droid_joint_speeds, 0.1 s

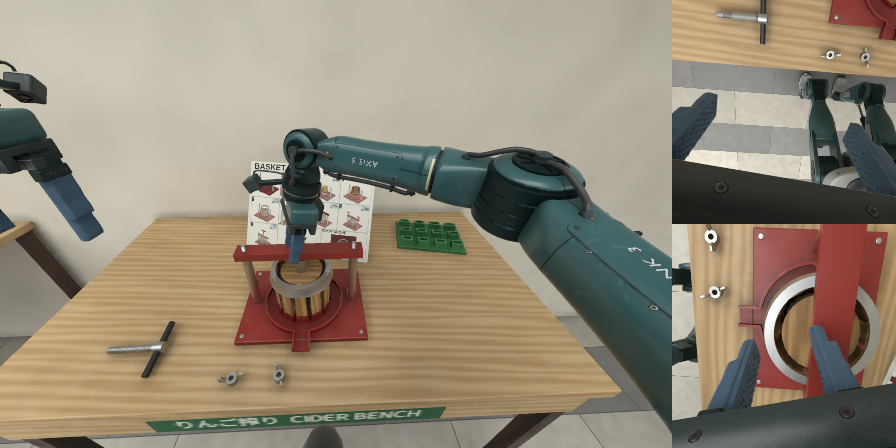R joints 98 3 -93 64 -73 82 -45, 508 71 225, -6 21 -98, 96 27 0, 44. L joints 129 66 -94 106 -64 115 37, 363 327 391, -1 -1 -100, -15 -99 1, 110. Torso joints 403. Base. Head -2 34. Camera 118 -4 549, 83 -3 -56, -4 -100 0

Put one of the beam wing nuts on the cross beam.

[-0.02, -0.09, -0.01, 0.34, -0.06, 0.19, -0.75, 0.60, 0.00, 0.00, 0.00, 0.00, 0.00, 0.00, 0.00, 0.00, 0.000, 0.000, 0.000, 0.00, 0.00, 0.00]
